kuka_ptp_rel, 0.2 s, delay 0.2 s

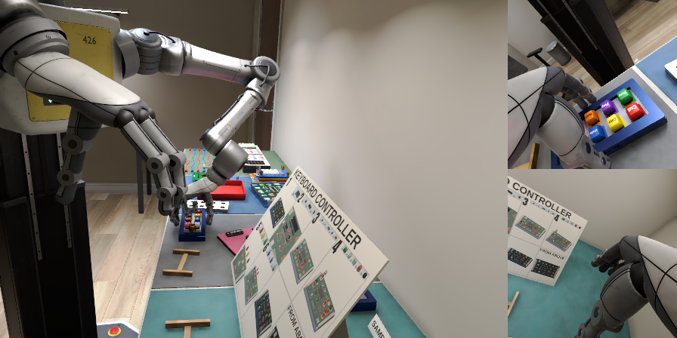R joints 86 81 -85 104 -92 43 -158, 626 -260 342, 4 2 -100, 91 41 5, 104, tips 9 -10 133, 25 112 135, 7 113 135, -11 113 131. L joints 59 69 -105 134 91 -43 -78, 284 239 29, -2 0 -100, 76 65 -1, 80, tips 11 -2 134, 26 -98 136, 6 -98 135, -11 -45 62. Torso joints 812. Base. Camera 927 -482 480, -50 82 -28, 84 53 6

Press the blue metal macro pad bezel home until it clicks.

L: PTP_REL {A1 0.28, A2 0.75, A3 0.12, A4 0.75, A5 0.08, A6 -0.19, A7 -0.30}
L: GRIP(81.3)
L: SET_ring({ring_x 0.0, ring_y 0.5, ring_z 1.1})
